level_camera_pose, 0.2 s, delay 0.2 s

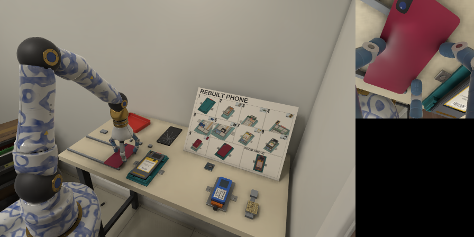R -222 633 772, 1 100 0, 91 -1 -42, 75, tips 0 -50 147, 36 24 146, -36 24 146. Base. Camera 1479, 1 51 86, 100 -2 0
R444658443501600500591499458075t500500500i500500500m500500500 B500500500

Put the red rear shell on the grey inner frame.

R449651441501600500590499457060t500508499i497495499m503495499
